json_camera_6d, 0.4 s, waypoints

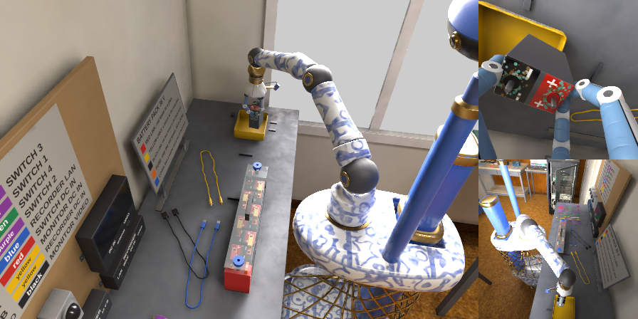R 66 -206 1593, -1 76 65, -34 61 -72, 47, tips 0 -68 144, 7 11 143, -6 11 143. Base. Camera 1075, 2 -74 -67
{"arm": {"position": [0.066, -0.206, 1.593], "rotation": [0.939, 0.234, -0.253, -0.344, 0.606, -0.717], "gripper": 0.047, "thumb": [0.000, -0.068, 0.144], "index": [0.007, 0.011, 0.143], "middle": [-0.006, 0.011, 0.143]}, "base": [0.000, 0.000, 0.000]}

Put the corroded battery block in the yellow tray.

{"arm": {"position": [0.081, -0.214, 1.601], "rotation": [0.985, 0.119, -0.126, -0.173, 0.642, -0.747], "gripper": 0.032, "thumb": [0.000, -0.020, 0.139], "index": [-0.006, -0.019, 0.124], "middle": [0.008, -0.020, 0.122]}, "base": [0.000, 0.000, 0.000]}
